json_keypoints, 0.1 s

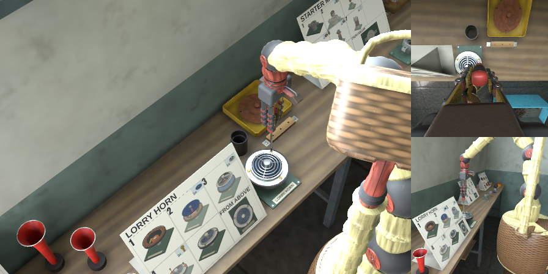R 562 67 255, 0 0 -100, 43 -90 0, 30. Base. Camera -312 505 1552, 56 -14 -82, -34 -94 -7
{"arm": {"points": [561.8, 67.3, 374.8, 551.6, 89.9, 254.7, 573.0, 44.5, 254.8]}, "base": [0.0, 0.0, 0.000]}

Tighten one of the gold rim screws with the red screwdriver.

{"arm": {"points": [562.9, 68.3, 370.2, 559.0, 77.4, 250.2, 567.7, 59.0, 250.2]}, "base": [-0.1, -0.2, 0.000]}
